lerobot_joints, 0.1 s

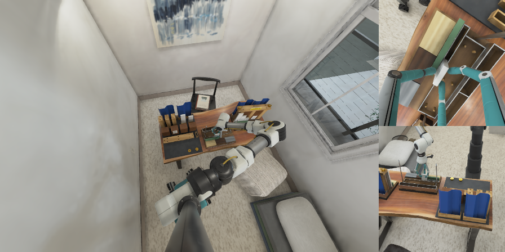R joints 74 91 -117 116 70 -54 49, 315 -523 854, -3 1 -100, 95 -30 -3, 29, tips 0 -21 199, 18 11 199, -18 10 199. Torso joints 506. Base. Camera 28 -44 2010, 39 -22 -89, -50 -86 0
{"j1.pos": 74.5, "j2.pos": 90.8, "j3.pos": -116.8, "j4.pos": 116.1, "j5.pos": 69.7, "j6.pos": -53.7, "j7.pos": 49.5, "grip.pos": 16, "thumb_x.pos": 0.0, "thumb_y.pos": -21.2, "thumb_z.pos": 199.0, "index_x.pos": 17.6, "index_y.pos": 10.6, "index_z.pos": 199.0, "middle_x.pos": -17.7, "middle_y.pos": 10.4, "middle_z.pos": 198.8, "t1.pos": 505.6, "forward.pos": 0.0, "left.pos": 0.0, "turn_left.pos": 0.0}

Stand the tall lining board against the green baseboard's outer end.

{"j1.pos": 74.8, "j2.pos": 91.2, "j3.pos": -116.5, "j4.pos": 116.5, "j5.pos": 69.9, "j6.pos": -54.3, "j7.pos": 49.3, "grip.pos": 17, "thumb_x.pos": 0.0, "thumb_y.pos": -21.6, "thumb_z.pos": 199.1, "index_x.pos": 17.7, "index_y.pos": 10.9, "index_z.pos": 199.0, "middle_x.pos": -17.7, "middle_y.pos": 10.2, "middle_z.pos": 198.6, "t1.pos": 505.6, "forward.pos": 0.1, "left.pos": 0.2, "turn_left.pos": 0.0}
